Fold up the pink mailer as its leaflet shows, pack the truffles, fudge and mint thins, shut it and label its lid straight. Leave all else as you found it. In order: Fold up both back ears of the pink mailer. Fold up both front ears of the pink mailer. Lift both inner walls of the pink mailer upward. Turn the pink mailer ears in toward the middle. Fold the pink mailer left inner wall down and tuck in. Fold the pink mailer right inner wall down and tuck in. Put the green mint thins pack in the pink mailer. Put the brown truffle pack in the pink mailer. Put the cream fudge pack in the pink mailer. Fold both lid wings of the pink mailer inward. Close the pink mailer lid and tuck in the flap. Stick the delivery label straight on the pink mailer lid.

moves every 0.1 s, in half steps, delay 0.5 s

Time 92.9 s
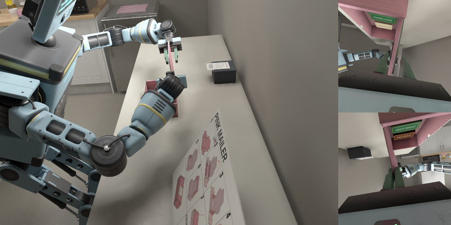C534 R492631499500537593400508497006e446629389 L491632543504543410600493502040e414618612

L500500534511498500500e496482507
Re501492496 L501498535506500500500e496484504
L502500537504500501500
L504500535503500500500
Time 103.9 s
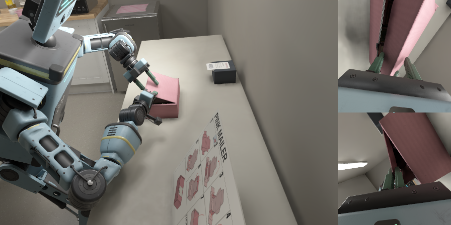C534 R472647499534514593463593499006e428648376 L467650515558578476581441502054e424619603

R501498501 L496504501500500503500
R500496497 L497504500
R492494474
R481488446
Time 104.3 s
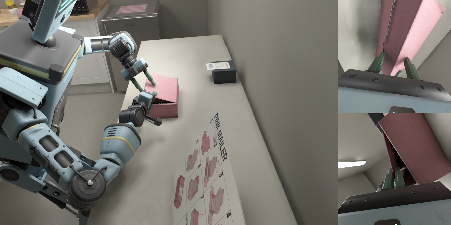C534 R471648499533514593465593498014e428648376 L462649514546586478588453502055e426622601

R481478432
R487468438e478444440 L497504500501500504500
R493478465e489458463 L496508501505498514500
R497492489e497484489 L493512501511496528500
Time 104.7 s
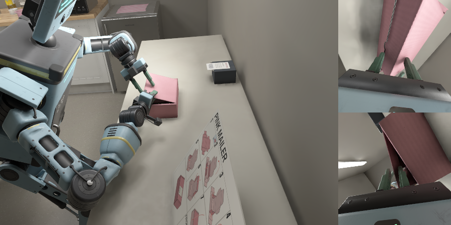C534 R471647498533514593464593498021e428648376 L462649514546586478589454502054e426622601

Re500498497 L492514500514494534500
L492514500516496534500
L493512498515496533500
L494512500514496531500
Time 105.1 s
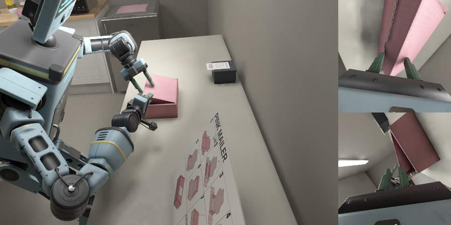C534 R468642485533514593464593499021e423639364 L461650514544587479590456502054e426622600

L496514501511498526500
L497516500510500519500e513488482
L497518500507500513500e509482492
L499518499504500510500e506486494
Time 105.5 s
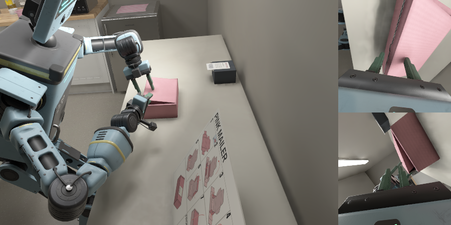C534 R468642485533514593464593499021e422637362 L460652515521597490598479502054e432620594

L500512500501500507500
L500504500
L499486504e500480506
L497464508e500456511
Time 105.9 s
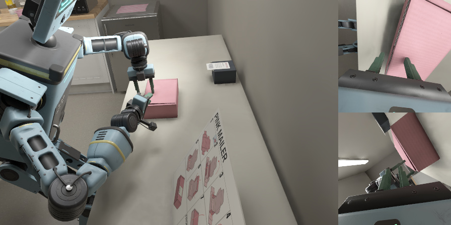C534 R468642485533514593464593499021e422637362 L459655514504600499600496502054e436618588

L497452523494500500500e487460530
L497454537489500500500
L499460554482500501500
L500464566476500501500
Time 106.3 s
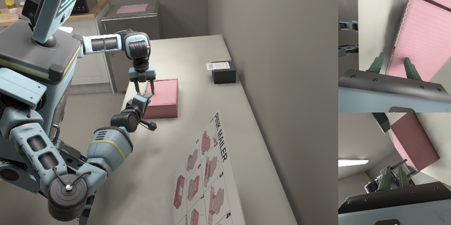C534 R467642485533514593464593499021e422637362 L459656515500600500600500502054e437616587

L499466574473500498500
L499466571475500500500
R500500500 L498478544484500501500
L500492514494500500500
